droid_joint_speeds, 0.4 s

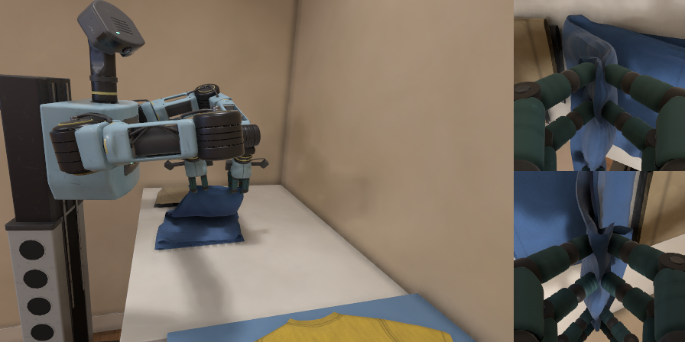R joints 100 18 -96 127 77 -61 21, 306 97 163, 16 43 -89, -10 90 42, 3, tips 18 -9 128, 19 10 129, -19 8 128, -19 -7 128. L joints 111 17 -113 97 -76 96 -10, 428 110 154, -5 42 -91, 10 -90 -42, 3, tips 18 10 128, 19 -9 129, -19 -9 129, -19 8 128. Torso joints 648. Base. Camera 304 -890 492, 18 95 -26, 98 -17 7

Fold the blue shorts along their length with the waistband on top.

[0.01, 0.00, 0.02, 0.00, 0.02, -0.01, -0.01, 1.00, 0.000, 0.000, 0.000, 0.000, 0.000, 0.000, 0.000, 0.000, 0.000, 0.000, 0.000, 0.000, 0.01, 0.01, 0.01, 0.01, 0.01, 0.01, 0.00, 1.00, 0.000, 0.000, 0.000, 0.000, 0.000, 0.000, 0.000, 0.000, 0.000, 0.000, 0.000, 0.000, 0.000, 0.000, 0.000, 0.000]
